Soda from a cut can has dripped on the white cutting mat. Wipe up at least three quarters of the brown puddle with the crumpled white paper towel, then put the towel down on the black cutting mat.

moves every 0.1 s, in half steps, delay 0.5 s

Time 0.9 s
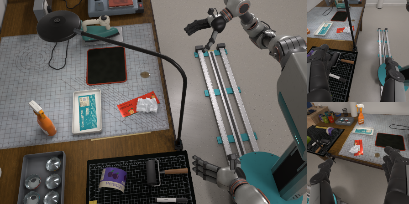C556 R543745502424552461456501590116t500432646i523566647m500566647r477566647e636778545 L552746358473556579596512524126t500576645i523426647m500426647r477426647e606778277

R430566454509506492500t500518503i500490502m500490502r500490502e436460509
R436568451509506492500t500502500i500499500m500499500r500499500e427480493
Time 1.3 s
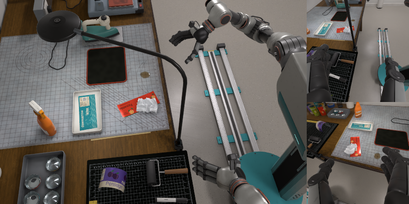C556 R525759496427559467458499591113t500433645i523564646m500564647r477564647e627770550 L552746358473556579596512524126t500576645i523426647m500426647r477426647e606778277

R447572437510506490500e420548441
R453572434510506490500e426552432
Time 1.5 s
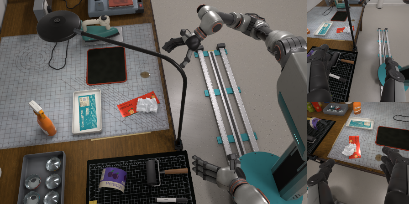C556 R517766491428563470459497591107t500437646i523561647m500561647r477561647e620765551 L552746358473556579596512524126t500576645i523426647m500426647r477426647e606778277

R460568436510504487500
R467562440510504487500
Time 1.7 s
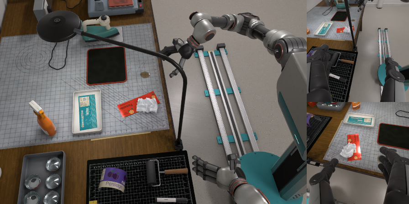C556 R511773485430566473461496592101t500441647i523559648m500559648r477559648e612766549 L552746358473556579596512524126t500576645i523426647m500426647r477426647e606778277

R475554449510504490500
R481542460507504493500
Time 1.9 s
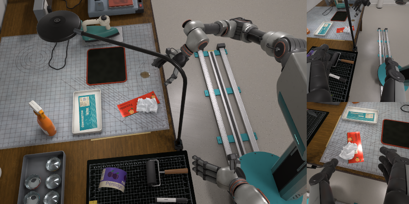C556 R505781479432570477462494593104t500439646i523561647m500561647r477561647e603771543 L552746358473556579596512524126t500576645i523426647m500426647r477426647e606778277

R489524477504504496500
R496508490
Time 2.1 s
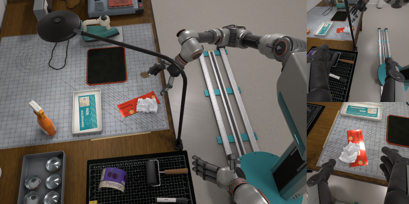C556 R500789472435574480464493593109t500436645i523563647m500563647r477563647e596776535 L552746358473556579596512524126t500576645i523426647m500426647r477426647e606778277

R500502497
hold
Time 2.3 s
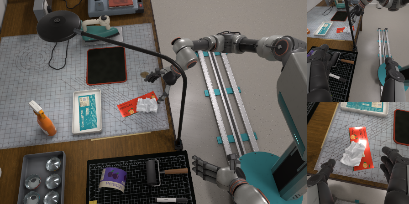C556 R497795466438577484465491593109t500436645i523563647m500563647r477563647e591779529 L552746358473556579596512524126t500576645i523426647m500426647r477426647e606778277

hold
R493512498
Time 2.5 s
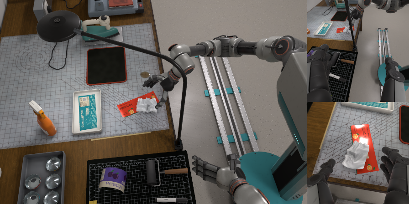C556 R496798464439578486466490593110t500436645i523563647m500563647r477563647e588781526 L552746357473556579596512524126t500576645i523426647m500426647r477426647e606778277

R482530498
R476542495
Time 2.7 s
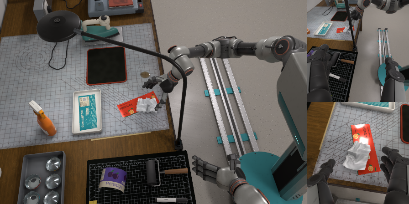C556 R496798463439578487466490593110t500436645i523563647m500563647r477563647e588781526 L552746358473556579596512524126t500576645i523426647m500426647r477426647e606778277

R477548494
R483544497e503518483
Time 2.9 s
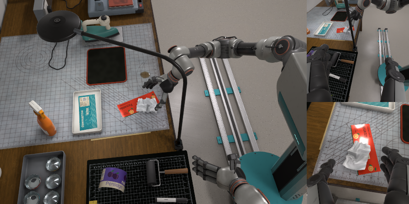C556 R496799463439578487466490593110t500436645i523563647m500563647r477563647e588781526 L552746358473556579596512524126t500576645i523426647m500426647r477426647e606778277

R489536500e504516487
R496522499500500500500e503510494
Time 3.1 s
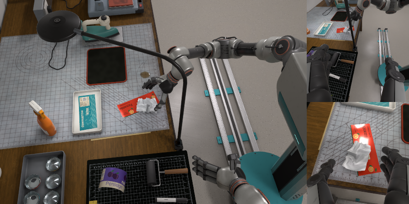C556 R494801463439578487466490593110t500436645i523563647m500563647r477563647e588782525 L552746358473556579596512524126t500576645i523426647m500426647r477426647e606778277

R499510499
hold
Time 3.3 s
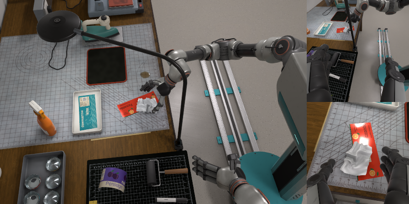C556 R491807462440579487466490593110t500436645i523563647m500563647r477563647e587783523 L552746358473556579596512524126t500576645i523426647m500426647r477426647e606778277

hold
Rt500501500i500499500m500499500r500503500
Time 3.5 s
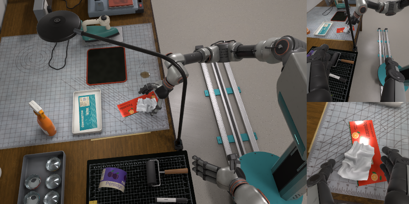C556 R490811462440579487466490593110t500436645i523563647m500563647r477563647e588785521 L552746358473556579596512524126t500576645i523426647m500426647r477426647e606778277

Rt500516502i500487502m500487502r500507500
Rt500528503i500482502m500482502r500515495
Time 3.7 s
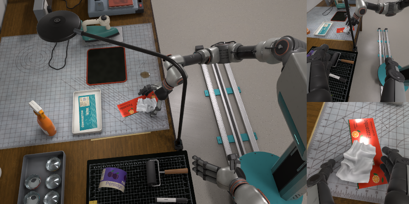C556 R490812462440579487466490593110t500436645i523563647m500563647r477563647e588786521 L552746358473556579596512524126t500576645i523426647m500426647r477426647e606778277

Rt500528503i500482502m500482502r500518493
Rt500528500i500482500m500482500r500517492
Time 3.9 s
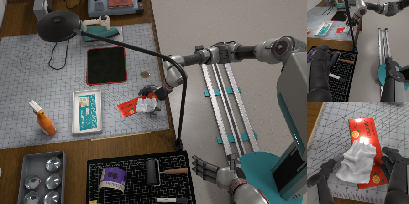C556 R490812462440579487466490593110t500436645i523563647m500563647r477563647e588786521 L552746358473556579596512524126t500576645i523426647m500426647r477426647e606778277

Rt500528497i500482499m500482499r500516492
Rt500527495i500483499m500482498r500512494
